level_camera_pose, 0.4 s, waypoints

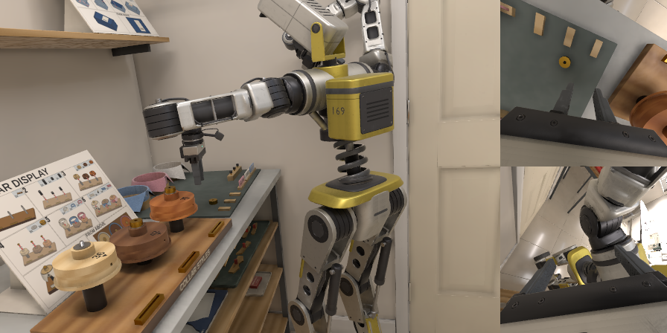R 286 74 1394, 61 65 -45, 24 -70 -67, 110. L -206 350 1224, 0 100 0, -8 0 -100, 37. Base. Camera 467, -3 26 97, 99 11 0
R571519599561565455524430433110 L448588556500600500492500400037 B500500500

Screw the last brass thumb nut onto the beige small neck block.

R571519599561564454523430433110 L456598569500600500514500401037
